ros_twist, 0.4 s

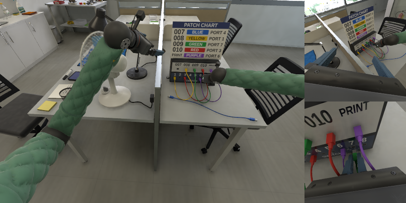R 932 -416 55, 73 -9 -68, -11 -99 0, 13. L 774 -32 375, 72 -56 -42, -70 -62 -36, 110. Base. Camera 146 -7 622, 72 -3 -69, -4 -100 0

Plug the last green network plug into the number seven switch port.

right_twist: {linear: {x: 0.030, y: -0.003, z: 0.001}, angular: {x: 0.01, y: 0.00, z: 0.00}}
right_gripper: {position: 0.000}
left_twist: {linear: {x: 0.000, y: 0.000, z: 0.000}, angular: {x: 0.00, y: 0.00, z: 0.00}}
left_gripper: {position: 0.110}
cmd_vel: {linear: {x: 0.000, y: 0.000}, angular: {z: 0.000}}
